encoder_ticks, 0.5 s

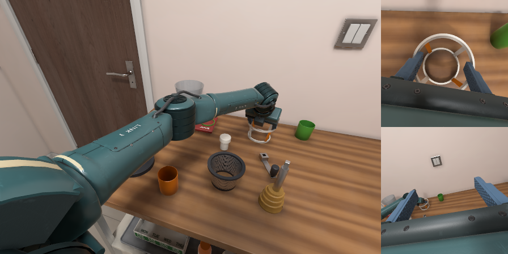R joints 28 95 31 139 -101 59 51, 368 -262 478, 97 24 -7, 24 -97 1, 110. L joints 84 10 -87 37 -114 56 34, 753 148 67, 58 1 -82, 1 -100 0, 80. Torso joints 373. Base. Head 34 34. Camera 103 50 459, 68 47 -57, 57 -82 0
2363,3135,2400,3634,903,2716,2634,110,3006,2164,1054,2471,753,2685,2436,80,373,0,0,2048,2440,2439

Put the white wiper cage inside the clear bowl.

2363,3134,2400,3634,903,2717,2633,110,3084,2298,1083,2605,793,2775,2400,85,373,0,0,2048,2440,2439
